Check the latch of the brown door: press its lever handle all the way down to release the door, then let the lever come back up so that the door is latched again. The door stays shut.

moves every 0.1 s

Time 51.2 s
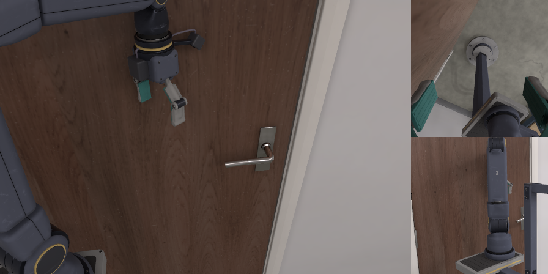C540 R477594384500600501568501426096e435532322

R500500500500500500460
R503502500501502499460
R508506500504504497460
R515511500506508495500
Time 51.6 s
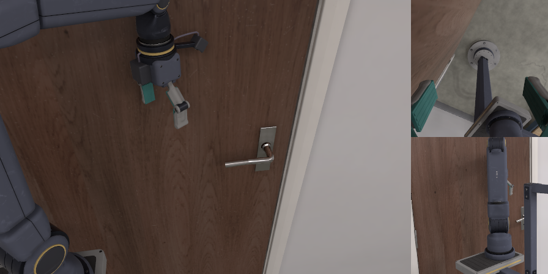C540 R480596384503600505564502423095e434532321

R521515500508511494500
R523516499510512494460
R524516499510513495460
R524517499509513496460
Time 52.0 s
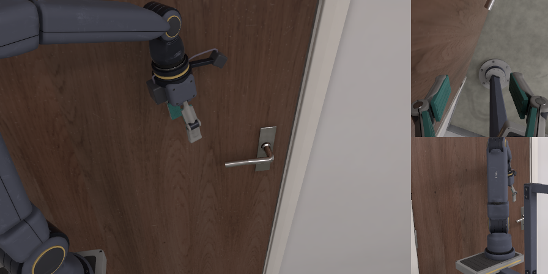C540 R490603384513598517549508413064e434532320

R524517499508512498460
R524517499507512499460
R523518500507512501460
R522519500506512502460
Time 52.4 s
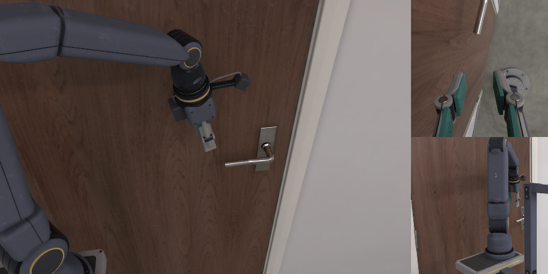C540 R500611383516596524532518407028e437532323

R522519500505512504467
R518517500504510504500
R513514500503508503500
R507509501502505502500
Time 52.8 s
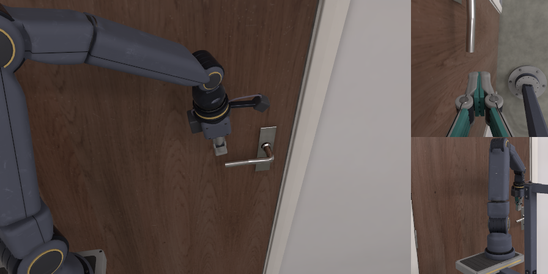C540 R507618383515595527518525405000e443533329

hold
hold
R501500501
R505506507
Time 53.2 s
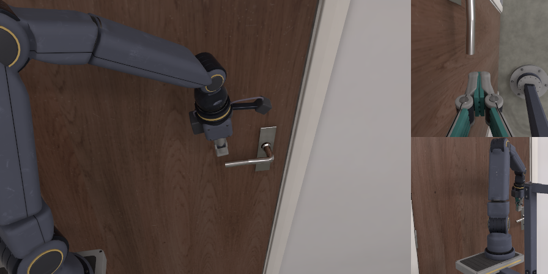C540 R508619384514595528517525405000e444533329

R510512514
R513520519
R514526520
R511526516
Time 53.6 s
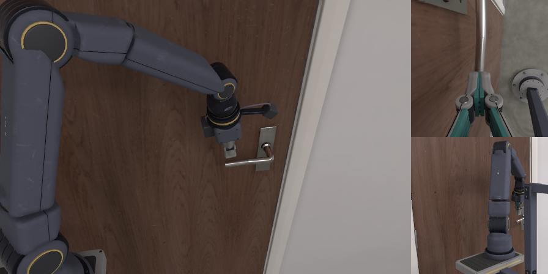C540 R514628392514595527517525405000e452536338

R507523510
R503518504
R500514500500500500500
R499515500
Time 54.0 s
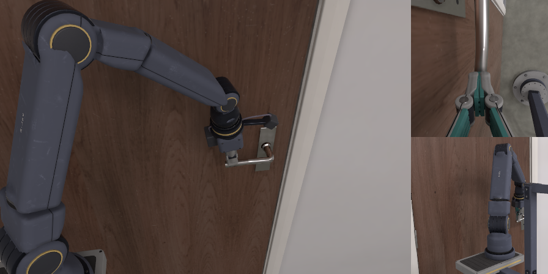C540 R515636394514595527517525405000e456539343

R500518500
R502519500e513506502
R504519501e517506501
R506519501e517508501
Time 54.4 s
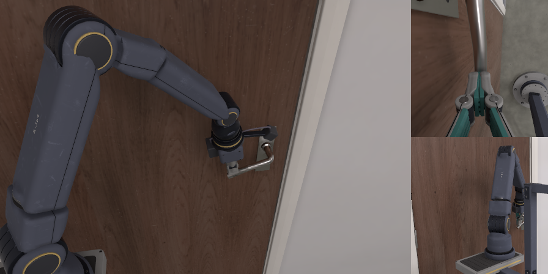C540 R516644394514595527517525405000e462541344

R507518501e517508502
R507515501e515508502
R507512501e512507501
R506509501e510505501
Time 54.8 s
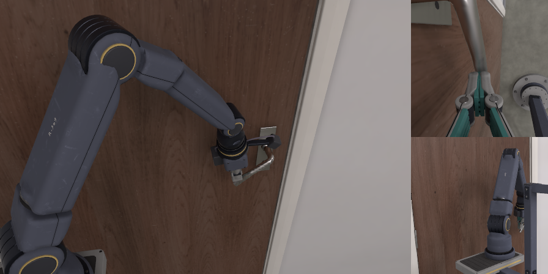C540 R518650394514595528517525405000e468544344

R504506501e507504500
R504505501
hold
hold
R500500500
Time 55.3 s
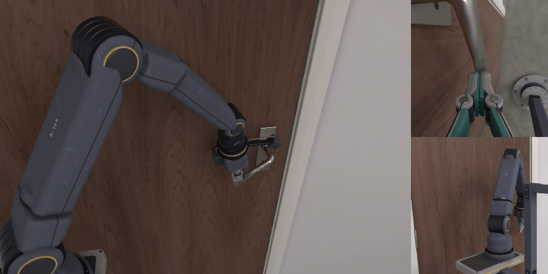C540 R518650394514595527517525405000e469544344

R497495500e498497494
R494489500
R493485500
R494483500
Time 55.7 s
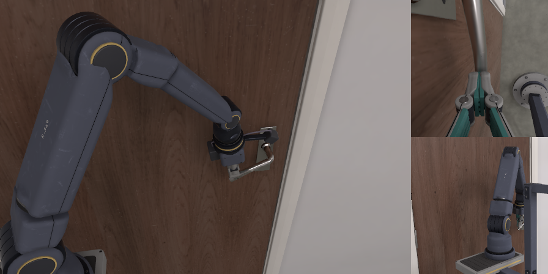C540 R516645394514595527517525405000e466542341

R495483500
R496483500
R497483500
R499482501
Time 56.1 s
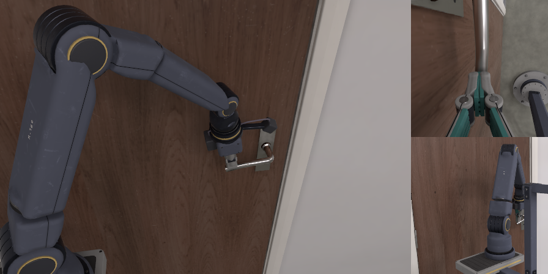C540 R514637394514595527517525405000e461539339

R500482500500500500540
R500478496500502500540
R500474490500504500540
R500471481500506500540
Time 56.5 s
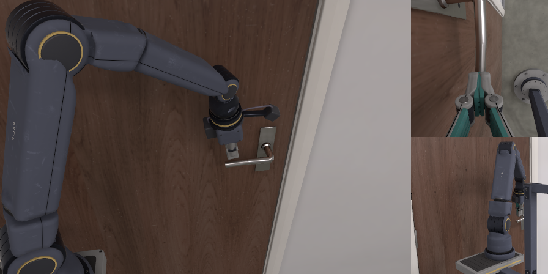C540 R514628392515595527514525404000e456537335

R498470473500507500540
R497473467500508501540
R496477463500508501540
R496480461500507500540
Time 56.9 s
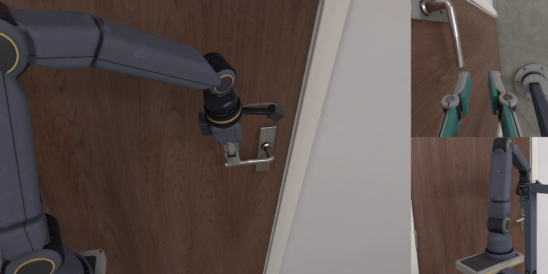C540 R513615376519595526502526403025e445533327

R496483461499507500540
R497488467499506500540
R497492477499504501540
R499496488499502501540
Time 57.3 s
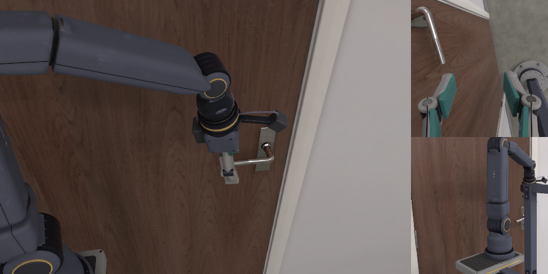C540 R511610364520595524494525403061e436532321

R500499496500500500539
R500501499500500500500
hold
hold
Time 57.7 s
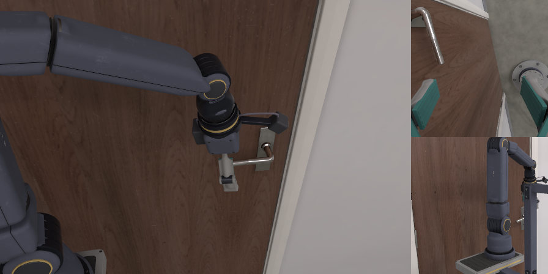C540 R511610363520595524494525403092e435532321

hold
hold
hold
hold
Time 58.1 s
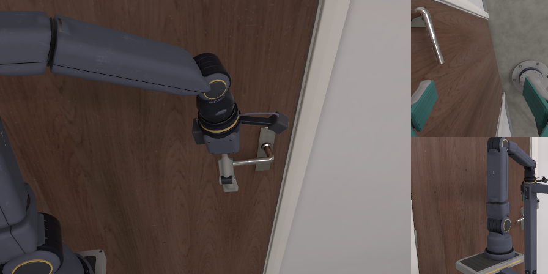C540 R511610363520595523494525403096e435532321

hold
hold
hold
hold
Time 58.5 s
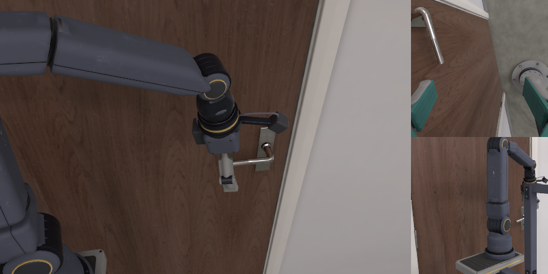C540 R511610363520595523494525403096e435532321

done
